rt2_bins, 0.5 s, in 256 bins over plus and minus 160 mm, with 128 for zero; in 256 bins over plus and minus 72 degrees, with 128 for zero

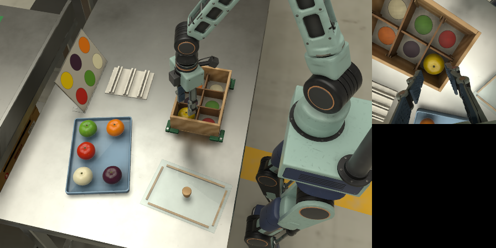R 412 -33 101, 0 1 -100, -74 67 0, 50. Base. Camera 200 723 1174, 15 -53 -84, -96 -27 0

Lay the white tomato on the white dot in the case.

0 164 172 151 128 128 133 136 128 128 128
